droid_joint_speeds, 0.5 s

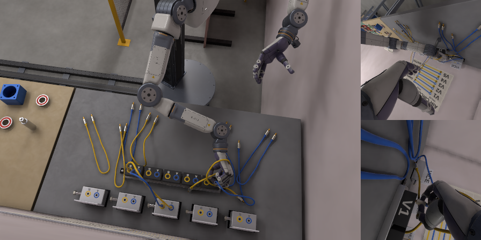R joints 24 62 -36 84 -14 -66 23, 554 -661 67, -8 -92 -37, 99 -12 8, 0, tips 16 37 104, 18 57 108, 6 46 62, -10 43 56, -22 42 51. L joints 116 5 -118 87 39 19 -42, 539 -249 331, 55 -84 2, 71 48 52, 96, tips 15 12 123, 21 -106 124, 4 -106 125, -13 -107 122, -28 -104 102. Torso joints 709. Base. Camera 547 -877 1184, -22 32 -92, 84 55 -1

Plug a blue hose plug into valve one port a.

[-0.02, -0.02, -0.01, -0.03, -0.04, 0.01, 0.03, 1.00, 0.000, 0.000, 0.000, 0.000, 0.000, 0.000, 0.000, 0.000, 0.000, 0.000, 0.000, 0.000, 0.000, 0.000, 0.000, 0.00, -0.01, 0.00, -0.01, 0.00, 0.00, 0.00, 0.00, 0.000, 0.000, 0.000, 0.000, 0.000, 0.000, 0.000, 0.000, 0.000, 0.000, 0.000, 0.000, 0.000, 0.000, 0.000, 0.000, 0.000, 0.000, 0.000]
